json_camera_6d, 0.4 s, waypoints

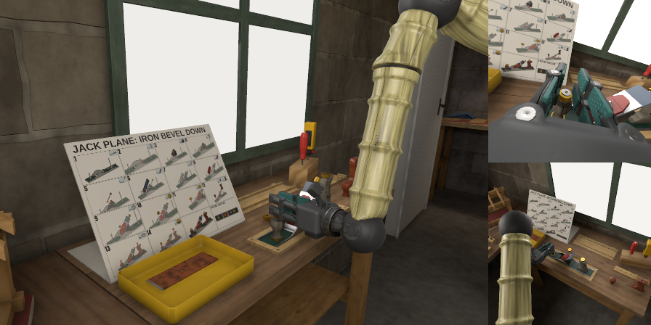R 89 102 886, -64 -15 75, 77 -14 63, 23. Base. Camera 426, 3 -97 -26
{"arm": {"position": [0.089, 0.102, 0.886], "rotation": [-0.008, -0.978, -0.207, 0.767, -0.139, 0.626], "gripper": 0.023}, "base": [0.000, 0.000, 0.000]}

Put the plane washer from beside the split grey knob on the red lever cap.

{"arm": {"position": [0.089, 0.101, 0.886], "rotation": [-0.013, -0.979, -0.204, 0.767, -0.141, 0.626], "gripper": 0.010}, "base": [0.000, 0.000, 0.000]}
